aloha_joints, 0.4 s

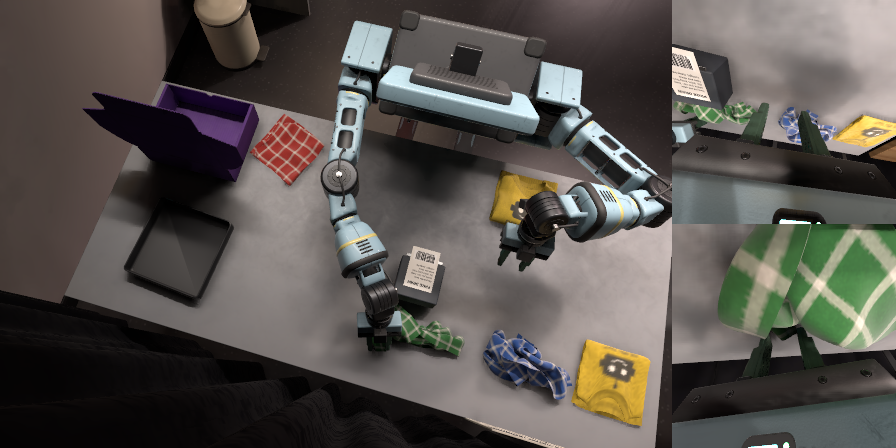R joints 121 -1 -89 39 -105 61 -156, 768 -10 825, 47 16 -87, -32 95 0, 36. L joints 136 57 -77 122 90 -97 65, 490 251 971, 33 0 -94, -1 100 -1, 42. Torso joints 294. Base. Camera 853 -48 2142, -28 -12 -95, -29 96 -4
[2.367, 0.987, -1.345, 2.124, 1.562, -1.699, 1.135, 0.38, 2.120, -0.015, -1.546, 0.681, -1.828, 1.064, -2.716, 0.33, 0.294, 0.000, 0.000, 0.000]

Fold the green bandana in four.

[2.367, 0.988, -1.345, 2.124, 1.562, -1.698, 1.135, 0.38, 2.111, -0.028, -1.546, 0.647, -1.826, 1.052, -2.734, 0.33, 0.294, 0.000, 0.000, 0.000]
